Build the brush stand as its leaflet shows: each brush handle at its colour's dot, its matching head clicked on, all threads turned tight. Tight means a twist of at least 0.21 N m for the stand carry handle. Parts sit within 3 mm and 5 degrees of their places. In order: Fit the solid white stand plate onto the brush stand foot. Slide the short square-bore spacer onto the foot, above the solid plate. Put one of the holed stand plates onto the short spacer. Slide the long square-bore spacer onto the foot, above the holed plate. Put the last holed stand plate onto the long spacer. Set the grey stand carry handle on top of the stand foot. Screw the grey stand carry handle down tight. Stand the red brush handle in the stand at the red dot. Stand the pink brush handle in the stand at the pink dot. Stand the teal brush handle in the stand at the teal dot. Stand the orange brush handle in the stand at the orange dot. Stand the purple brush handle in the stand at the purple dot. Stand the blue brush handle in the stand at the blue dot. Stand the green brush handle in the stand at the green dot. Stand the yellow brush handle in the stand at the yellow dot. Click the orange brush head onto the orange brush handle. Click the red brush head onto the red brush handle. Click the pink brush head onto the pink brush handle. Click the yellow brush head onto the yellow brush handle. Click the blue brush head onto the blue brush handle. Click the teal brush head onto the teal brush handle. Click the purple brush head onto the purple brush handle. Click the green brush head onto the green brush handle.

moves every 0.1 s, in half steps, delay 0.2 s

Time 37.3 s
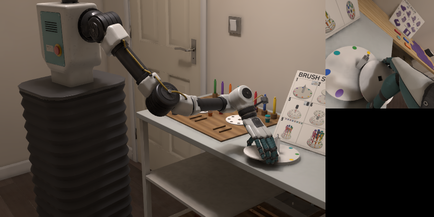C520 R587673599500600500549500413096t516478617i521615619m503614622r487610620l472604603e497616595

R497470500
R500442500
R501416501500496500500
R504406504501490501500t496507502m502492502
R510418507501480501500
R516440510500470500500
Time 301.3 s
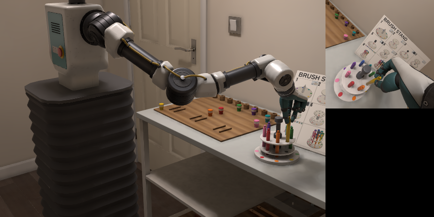C520 R610639597504600505571494570004t515536624i524553626m507556625r490543556l478542551e512598570

R497538503t503512496m499495498
R499536501499500501500
R497532503
R496528501
R496516501
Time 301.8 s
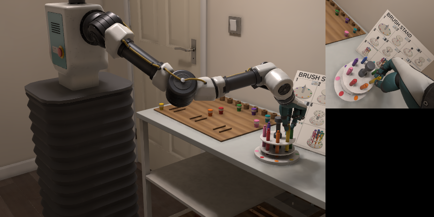C520 R610648597503600505571494570003t516536624i524554626m506556625r490543556l478542551e513601574

hold
hold
hold
Rt501506498i499497499m500497499
Rt499500500i500499500m500499500
Rt500498500i500502500m500502500
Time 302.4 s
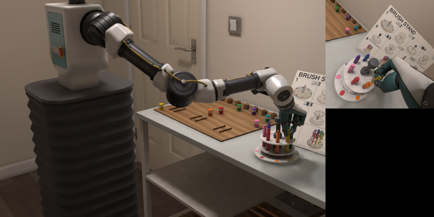C520 R610652597503600505571495570003t516536624i525554626m506556625r490543556l478542551e512602575

Rt500496500i500504500m500504500
Rt500493500i501512500m500508500r500499502l500499501
Ri499511499m500508500r500497503l501498505
Rt500498500i499506500m500504500r500498506l500499504
R497490500t500499500i499502500m500503500r500499504l501498504
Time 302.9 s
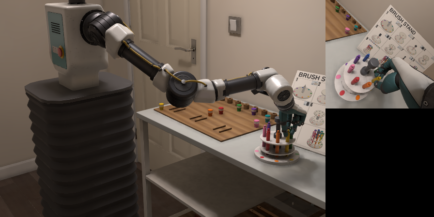C520 R610652597503600505571495570016t515530625i525562626m506562625r490542557l478541551e512602575

R497466500t500499500l500499504
R496438501r500500502l501499504
R491412508500498500500r500500502l500501503
R484400521500496500500r500500502l500500502
R473422549500490500500r500500502l500500501
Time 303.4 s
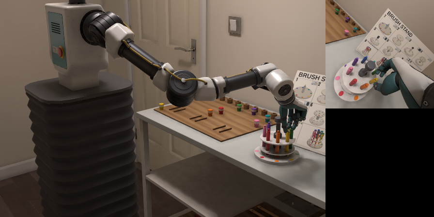C520 R610643597503600505571495570023t515528625i524566626m506566625r490540563l479539558e512599571

R460456579500486500500r500500502
R452490596500482500500r500500502
R452514599500482500500
R452526599500482500500
R452528599500482500500
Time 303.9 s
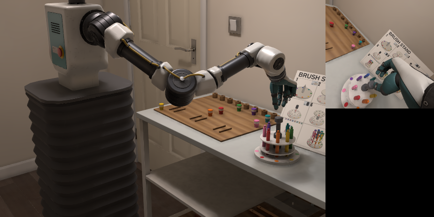C520 R601631615503600505562495578023t515528625i524566626m506566625r490540566l478539560e511603573

R453526597500482500500
R452526599500480500500
R452526599500480500500
R452526599500482500500
R452526599500482500500
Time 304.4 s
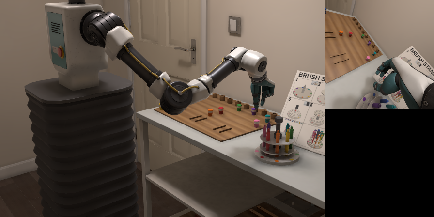C520 R589639642502600505548495588023t515528625i524566626m506566625r490540566l478539560e507616591

R452526596500482500500
R452526596500482500500
R450526597499482499500
R452526596499482499500
R452526596500482500500
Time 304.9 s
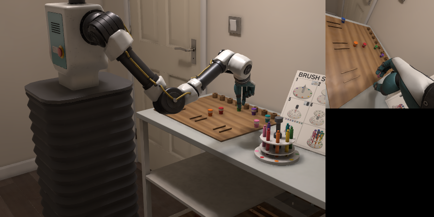C520 R576648669501600505532495595023t515528625i524566626m506566625r490540566l478539560e500624616

R452526596500482500500
R453524597500482500500
R453526597499482499500
R452526596499482499500
R453524592500484500500
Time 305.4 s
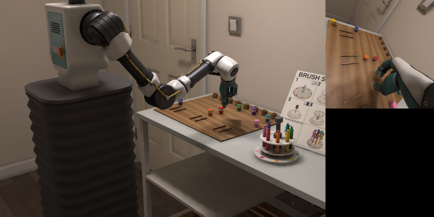C520 R564656696500600504515496599023t515528625i524566626m506566625r490540566l478539560e492623638

R457522585501484499500
R469522562501488499500
R479522538500494500500
R490512516
hold
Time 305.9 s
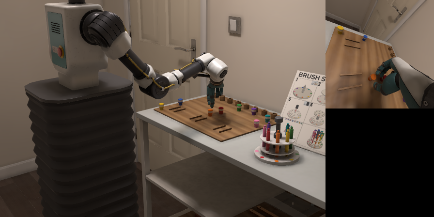C520 R554663717500600504501496600023t515528625i524566626m506566625r490540566l478539560e489617651

hold
hold
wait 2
R499498501
hold
hold
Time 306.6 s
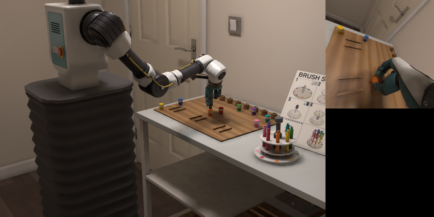C520 R554665718500600504501496600023t515528625i524566626m506566625r490540566l478539560e489617651

hold
R499512499499498499500t500495500i500505500m501505500
R499526499
R500526500
R500520500m500501500
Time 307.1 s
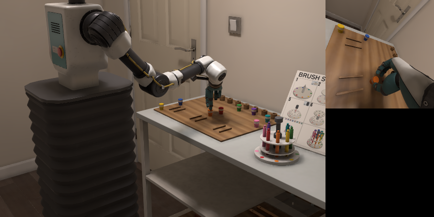C520 R554668718500600503500497600030t515524625i524569626m506570625r490540566l478539560e489617651

R497510500
R497500500501500499500
hold
hold
Rt500506500i500494500m500495500
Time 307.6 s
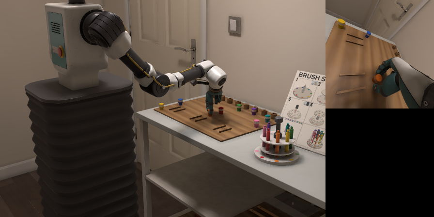C520 R554671718501600504500496600033t515523625i524571626m507571625r490540566l478539560e490617651

hold
Rt500506500i500493500m500495500
Rt500505500i500493500m500494500
Rt500504500i500493500m500495500
Rt500499500i499498500m500494500
Rt500502499i499496499m500499499
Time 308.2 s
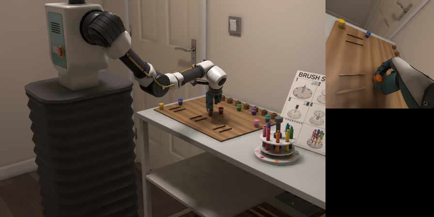C520 R554671718501600504500496600019t515529625i524563626m507563626r490540566l478539560e490617651

R497494500t501514496i498492497m500495497r500500499l501500499
R497470500t502525492i498488496m499492496r500500497l501500497
R500446494500502500500t503527490i498487495m499490495
R510436467500508500500i498487495m499490496r500500497
R520438438500516500500i498486495r500500497l501501497
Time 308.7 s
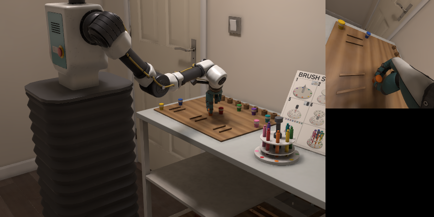C520 R554667718501600504501496600015t514531624i524561626m506561625r490540564l479539558e489617651

R530450417500522500500t504525490m500489495
R534466407499526501500t504527489i496484494m500487494r500500497
R536472402499526501500i496484494r500500497l500500498
R536472405500526500500l500500498
R536472405500526500500r500501497l500500498
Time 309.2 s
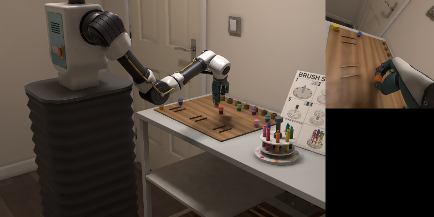C520 R562654698501600504519496598014t515532624i524561626m507561625r490540560l479540554e490625636

R534472407500524500500
R534472404500526500500
R534472404500526500500r499501499l500501499
R534472404499526501500
R536472405499526501500
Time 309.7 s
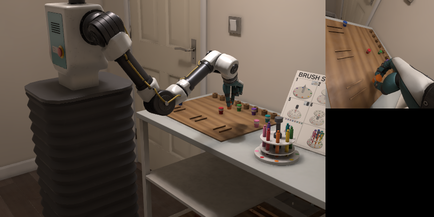C520 R572648672502600504542496590014t515532624i525560626m507561625r490541557l479540552e496627613

R534472404499526499500r500502499l500501499
R533472405499524499500
R534472404500526500500
R536472405500526500500
R536472405500526500500
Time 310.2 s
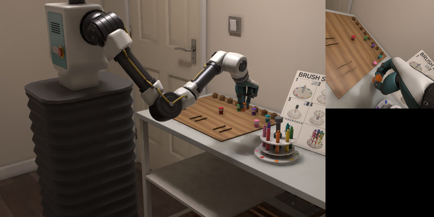C520 R582641645502600502563497578014t515532624i525560626m507561625r490543556l478542551e501620587

R534472404500526500500
R533472405500526500500
R534472407499526499500
R536472405499526499500
R534476407500524500500
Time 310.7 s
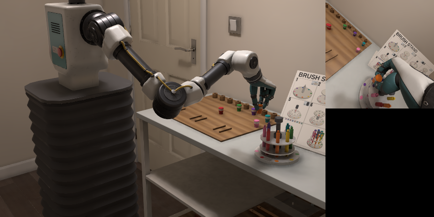C520 R591634618503600502580497560014t515532624i525560626m507561625r490543556l478542550e503603563

R531494418500522500500
R527514431500520500500
R514530460
R503534489499504499500
R496524501
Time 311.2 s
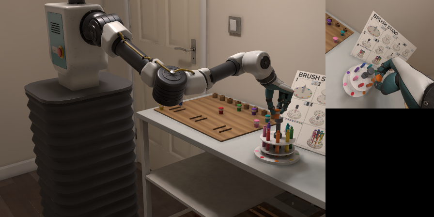C520 R600633596503600502591497542014t515532624i525560626m507561625r490543556l478542550e502593554

hold
hold
R499496501
hold
Rt505527489
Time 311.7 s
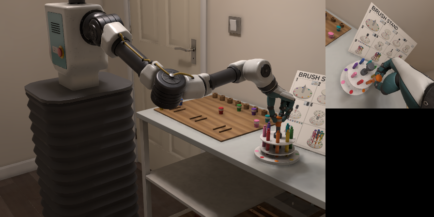C520 R600638595503600501591496541014t515532624i525560626m507561625r490543556l478542550e501595555

hold
hold
hold
hold
hold
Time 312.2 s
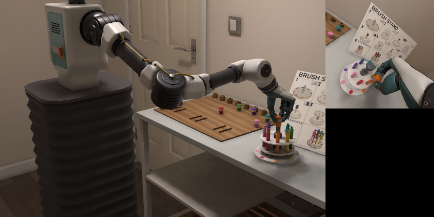C520 R600638595503600501591496541014t516532624i525561626m507561625r490543556l478542550e502595555

R499500501
R500504500503500500500
R500506500506500500500
R499506501
R497506503503500500500
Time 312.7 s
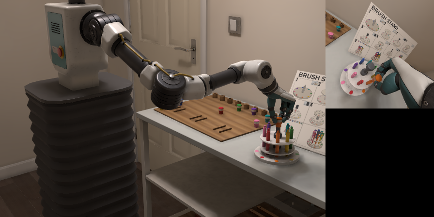C520 R600639595503600503591496541014t516532624i525561626m507561625r490543556l478542550e501596555

R497506503
R499508501t503527489i496483493m499488495
R499508501
R497508500
R497508500
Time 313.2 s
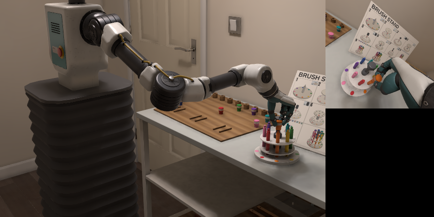C520 R601642595503600505591495541014t516532624i524561626m506561625r490543556l478542550e501597556

R499508501
R499508501
R497508500
R499496501
hold
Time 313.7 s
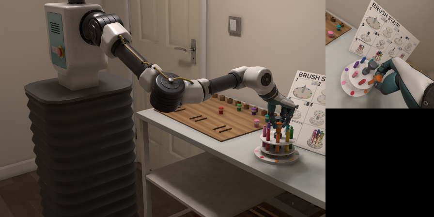C520 R601644595504600505591495541014t516532624i524560626m506560625r490543556l478542550e501599557

R499498501
hold
hold
hold
R496506501t502529488i497482493
R496512501501500501500t503531487m499487494
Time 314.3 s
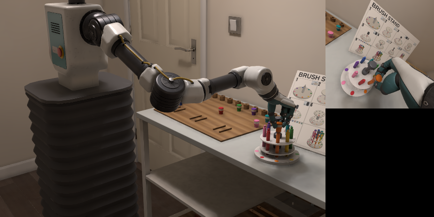C520 R601643595503600505591495541014t516532624i524560626m506560625r490543556l478542550e501598556

R496516499t503531487i496482493
R496522499500500503500
R496526499
R496528499
R497524500
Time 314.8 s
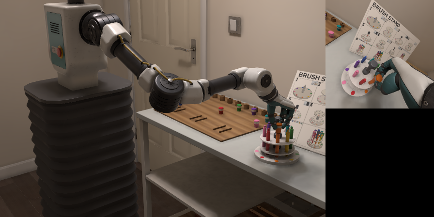C520 R600645595503600505591495541013t515532624i525560626m506561625r490543556l478542550e501600557

R494520500
R497510500
R499502501499500501500
R500500503
hold
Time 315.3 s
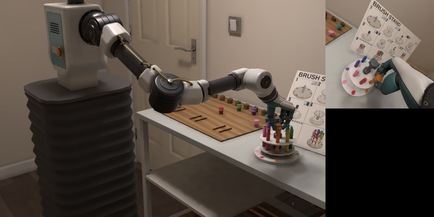C520 R600645595503600505591495541013t515532624i524560626m506561625r490543556l478542550e501600557

hold
hold
R499496501
hold
hold
hold
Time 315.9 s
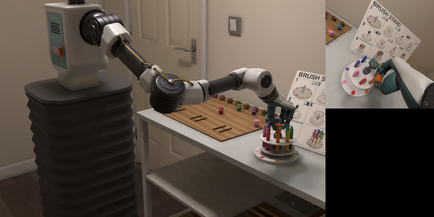C520 R600645595503600505591495541013t515532624i524560626m506561625r490543556l478542550e501599557

hold
R496500501t503523492i497488496m500490496
Rt501507498i499496499m500497499
R497502500t500499500i500501500m500501500
Rt500497500i500503500m500503500
Rt500495500i500506500m500505500
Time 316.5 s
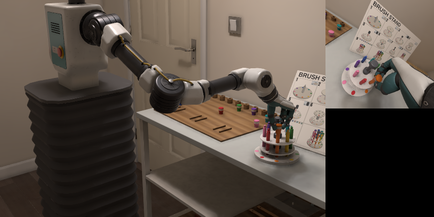C520 R600645595503600505591495541016t515531624i524561626m506561625r490543556l478542550e501599557

Rt500494500i499508499m500507500r500499502l500499503
R499496501t500496500i499505499m500505500r500498506l501497504
Rt500499500m500502500r500498505l501498506
R497494503i500499500r500497504l500499503
R497494503r500498503l500500502
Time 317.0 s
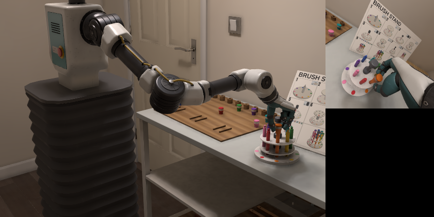C520 R600646595503600505591495541029t515525624i523569625m506569625r490541560l479539555e501600557

Rr500499503l500500502
hold
R499496501l501500502
Rr500501501l501500502
R497480503t500498500i500503500m500503500r500501501
R496454501r500501501l500500501
R494428508t500498500r500500501
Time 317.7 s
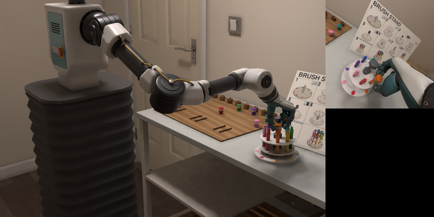C520 R600645596503600505591495541028t515525624i524568625m506568625r490540565l479539559e501599557

R491412523500498500500
R486428551500494500500
R477472582500488500500
R473508600500486500500
R473522606500486500500
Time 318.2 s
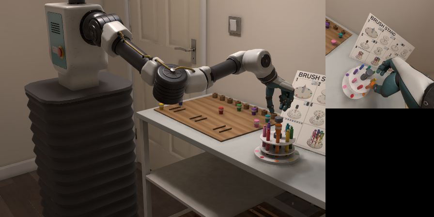C520 R598628603503600505590495544033t515523624i524571625m506571625r490540566l479539559e504596557

R472526605499486499500
R470526603499486499500
R470526603500486500500
R472526602500486500500
R472526602499486499500
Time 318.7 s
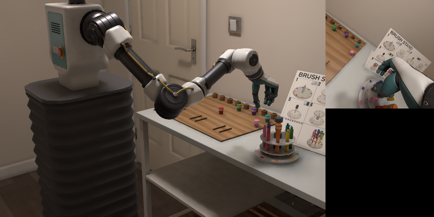C520 R591635632503600505583495556033t515523624i524571625m506571625r490540566l479539559e503617584

R470528603499486499500
R472528602499486499500
R472526602500486500500
R473524600500486500500
R470526600499486499500
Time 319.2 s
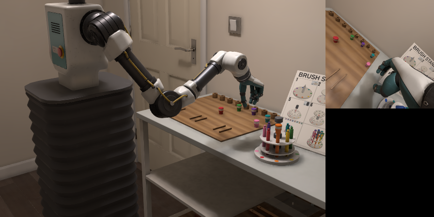C520 R584644660502600504575495566033t515523624i524571625m506571625r490540566l479539559e498625613

R470526600499486499500
R470526603500486500500
R472526602500486500500
R470526600500486497500
R470524600500486497500
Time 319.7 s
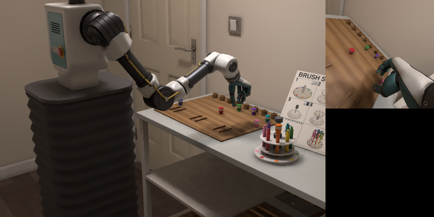C520 R577652688501600504565496576033t515523624i524571625m506571625r490540566l479539559e492623637

R470526600500488500500
R473524600500488500500
R473524595500488497500
R477522576500490497500
R484522549500492500500
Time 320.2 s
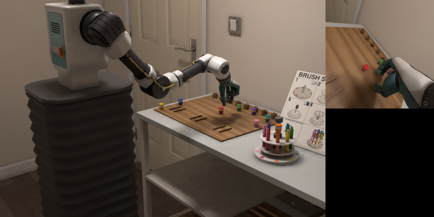C520 R571660715502600503555496584033t515523624i524571625m506571625r490540566l479539559e490615654

R490516527
hold
hold
hold
hold
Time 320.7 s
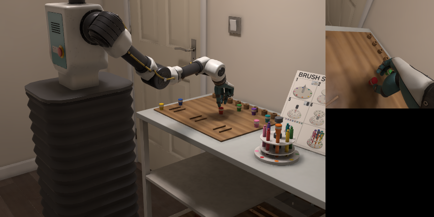C520 R568664725502600503551497586033t515523624i524571625m506571625r490540566l479539559e491611658

hold
R497498500
hold
R499498499
R499498499
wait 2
